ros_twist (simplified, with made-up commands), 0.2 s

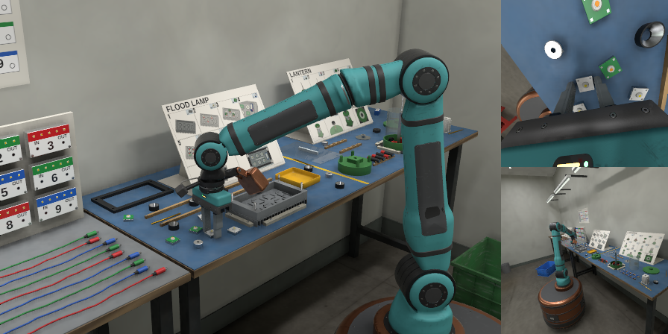R 485 424 16, 0 0 -100, 99 -13 0, 36. Base. Camera -509 1401 730, 62 -70 -36, -75 -66 1

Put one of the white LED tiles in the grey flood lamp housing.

twist: {linear: {x: 0.000, y: 0.001, z: -0.002}, angular: {x: 0.00, y: 0.00, z: 0.00}}
gripper: {position: 0.000}
cmd_vel: {linear: {x: 0.000, y: 0.000}, angular: {z: 0.00}}
